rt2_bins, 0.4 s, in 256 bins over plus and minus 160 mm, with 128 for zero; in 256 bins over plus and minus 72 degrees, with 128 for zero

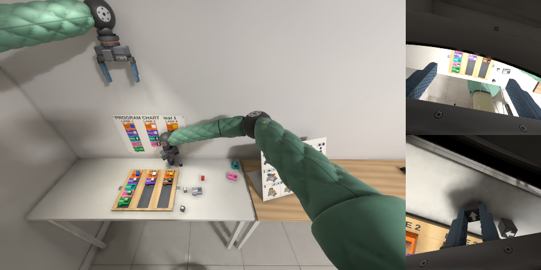R 751 219 26, 0 0 -100, 57 -82 0, 19. L 756 351 575, 0 0 -100, 0 -100 0, 110. Camera 152 7 759, 77 0 -63, 0 -100 0

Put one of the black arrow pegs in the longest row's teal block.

0 128 128 137 128 128 128 255 128 128 128 128 128 128 0
